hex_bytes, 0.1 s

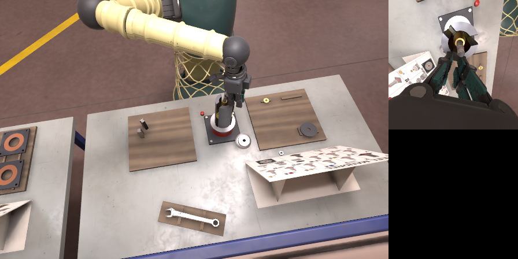R 111 737 490, 11 99 -5, 37 1 93, 13. Base. Camera 993, -5 89 45, 100 6 0

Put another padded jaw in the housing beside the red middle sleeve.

8008028058027F87FDBE7800800800
